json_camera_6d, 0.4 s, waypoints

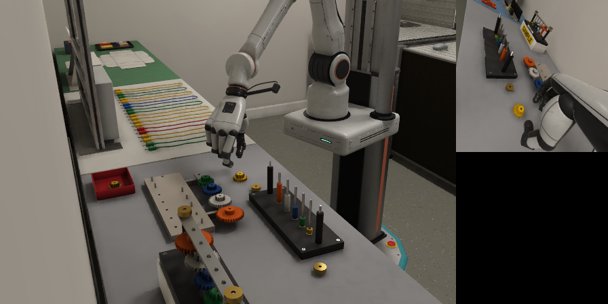R 20 29 1425, 3 91 41, -39 39 -84, 31, tips 22 30 159, 23 103 160, 9 62 106, -14 57 94, -30 56 84. Base. Camera 1452, -3 -92 -40
{"arm": {"position": [0.020, 0.029, 1.425], "rotation": [0.921, 0.130, -0.368, -0.389, 0.385, -0.837], "gripper": 0.031, "thumb": [0.022, 0.030, 0.159], "index": [0.023, 0.103, 0.160], "middle": [0.009, 0.062, 0.106], "ring": [-0.014, 0.057, 0.094], "little": [-0.030, 0.056, 0.084]}, "base": [0.000, 0.000, 0.000]}

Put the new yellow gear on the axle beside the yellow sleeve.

{"arm": {"position": [0.034, 0.031, 1.410], "rotation": [0.921, 0.130, -0.368, -0.389, 0.387, -0.836], "gripper": 0.031, "thumb": [0.022, 0.029, 0.159], "index": [0.022, 0.103, 0.159], "middle": [0.009, 0.061, 0.105], "ring": [-0.014, 0.057, 0.094], "little": [-0.030, 0.056, 0.085]}, "base": [0.000, 0.000, 0.000]}
